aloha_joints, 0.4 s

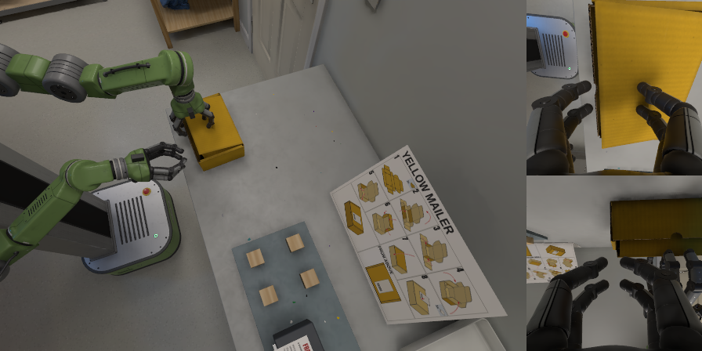R joints -27 -48 26 124 -22 -48 -41, 452 -112 134, 93 6 -37, -7 100 0, 16, tips 19 -16 146, 18 16 146, -18 15 147, -18 -16 147. L joints -23 4 68 36 56 -142 -98, 523 8 109, -2 0 -100, 100 7 -2, 62, tips 19 38 147, 18 -39 147, -18 -40 146, -18 41 146. Torso joints 694. Base. Camera 554 -523 885, 15 34 -93, 94 -33 3
[-0.401, 0.075, 1.190, 0.636, 0.974, -2.476, -1.703, 0.49, 0.019, 0.038, 0.147, 0.018, -0.039, 0.147, -0.018, -0.040, 0.146, -0.018, 0.041, 0.146, -0.477, -0.829, 0.462, 2.157, -0.376, -0.841, -0.719, 0.12, 0.019, -0.016, 0.146, 0.018, 0.016, 0.146, -0.018, 0.015, 0.147, -0.018, -0.016, 0.147, 0.694, 0.000, 0.000, 0.000]

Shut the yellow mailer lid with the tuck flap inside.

[-0.396, 0.083, 1.185, 0.557, 1.039, -2.499, -1.676, 0.50, 0.018, 0.040, 0.147, 0.018, -0.040, 0.146, -0.018, -0.040, 0.146, -0.018, 0.037, 0.147, -0.477, -0.830, 0.462, 2.158, -0.374, -0.841, -0.721, 0.13, 0.019, -0.016, 0.146, 0.018, 0.016, 0.146, -0.018, 0.016, 0.147, -0.018, -0.016, 0.147, 0.694, 0.000, 0.000, 0.000]
